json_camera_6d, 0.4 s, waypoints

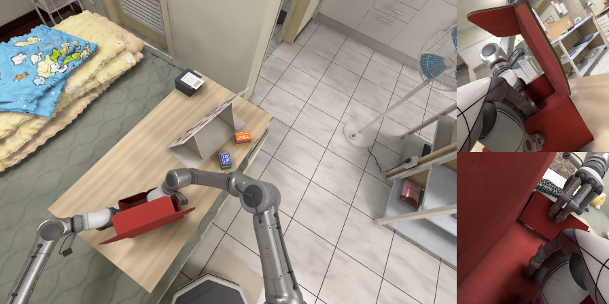R -305 245 972, -9 47 88, -92 31 -25, 29, tips 15 28 133, 25 73 135, 7 73 134, -11 44 70. L -434 286 887, 31 30 90, -88 46 15, 9, tips 17 -41 132, 25 -66 135, 7 -66 136, -11 -45 61. Base. Camera 1140, 11 -42 -90
{"right": {"position": [-0.305, 0.245, 0.972], "rotation": [0.388, 0.829, -0.402, -0.918, 0.306, -0.254], "gripper": 0.029, "thumb": [0.015, 0.028, 0.133], "index": [0.025, 0.073, 0.135], "middle": [0.007, 0.073, 0.134], "ring": [-0.011, 0.044, 0.070]}, "left": {"position": [-0.434, 0.286, 0.887], "rotation": [0.369, 0.837, -0.404, -0.875, 0.459, 0.153], "gripper": 0.009, "thumb": [0.017, -0.041, 0.132], "index": [0.025, -0.066, 0.135], "middle": [0.007, -0.066, 0.136], "ring": [-0.011, -0.045, 0.061]}, "base": [0.000, 0.000, 0.000]}

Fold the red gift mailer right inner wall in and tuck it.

{"right": {"position": [-0.304, 0.252, 0.982], "rotation": [0.392, 0.826, -0.405, -0.916, 0.309, -0.258], "gripper": 0.034, "thumb": [0.015, 0.026, 0.134], "index": [0.026, 0.076, 0.135], "middle": [0.007, 0.075, 0.135], "ring": [-0.011, 0.044, 0.069]}, "left": {"position": [-0.438, 0.287, 0.887], "rotation": [0.358, 0.844, -0.400, -0.805, 0.496, 0.325], "gripper": 0.000, "thumb": [0.017, -0.068, 0.119], "index": [0.022, -0.045, 0.127], "middle": [0.006, -0.047, 0.125], "ring": [-0.011, -0.047, 0.060]}, "base": [0.000, 0.000, 0.000]}
